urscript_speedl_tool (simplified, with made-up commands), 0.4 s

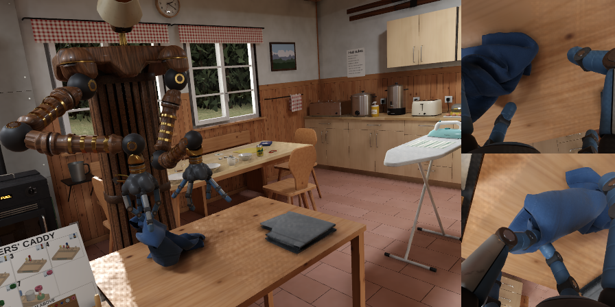R -371 453 1195, 0 100 0, 91 0 41, 3, tips 0 -7 177, 115 0 177, -1 16 178, -116 0 177. L -184 492 1440, 0 100 0, 44 0 90, 119, tips 0 70 179, 145 0 158, 0 -69 179, -144 0 159. Base. Camera 1481, -2 20 98, 100 10 0

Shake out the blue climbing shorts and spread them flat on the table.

right: speedl(in_tool([-0.052, -0.035, -0.063, 0.00, 0.00, 0.00]), a=5)
right: rq_move(255)
right: set_thumb([0.000, 0.000, 0.000])
right: set_index([0.000, 0.000, 0.000])
right: set_middle([0.000, 0.000, 0.000])
right: set_ring([0.000, 0.000, 0.000])
left: speedl(in_tool([0.000, 0.000, 0.000, 0.00, 0.00, 0.00]), a=5)
left: rq_move(99)
left: set_thumb([0.000, 0.000, 0.000])
left: set_index([0.000, 0.000, 0.000])
left: set_middle([0.000, 0.000, 0.000])
left: set_ring([0.000, 0.000, 0.000])
set_base([0.000, 0.000, 0.000])
